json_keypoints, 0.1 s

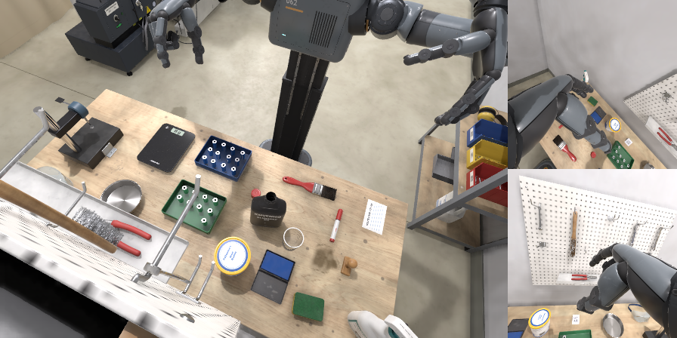R 588 -169 585, 50 38 -78, 85 -37 36, 49, tips 17 2 123, 28 91 125, 6 44 75, -13 40 67. L 529 300 644, 49 -63 -60, -51 -77 39, 96, tips 17 13 122, 29 -106 124, 6 -107 125, -18 -107 121. Camera 964 149 943, -47 -17 -87, -40 92 4
{"right": {"points": [527.9, -214.3, 678.6, 558.3, -155.9, 572.6, 617.0, -181.4, 597.5], "thumb": [16.9, 2.1, 123.4], "index": [27.6, 90.6, 124.7], "middle": [5.6, 43.8, 74.7], "ring": [-13.1, 40.2, 66.7]}, "left": {"points": [470.6, 375.2, 716.8, 500.1, 255.2, 666.8, 558.8, 344.5, 621.7], "thumb": [16.8, 12.6, 122.0], "index": [29.1, -105.9, 123.5], "middle": [5.6, -106.9, 124.6], "ring": [-18.0, -107.0, 121.0]}}

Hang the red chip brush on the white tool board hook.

{"right": {"points": [539.6, -160.6, 661.7, 576.5, -110.7, 553.4, 633.3, -134.7, 583.4], "thumb": [17.0, 1.8, 123.4], "index": [27.7, 90.8, 124.7], "middle": [5.6, 43.1, 74.8], "ring": [-13.1, 40.4, 66.5]}, "left": {"points": [470.3, 376.7, 716.6, 499.7, 256.6, 666.8, 558.5, 345.8, 621.6]}}
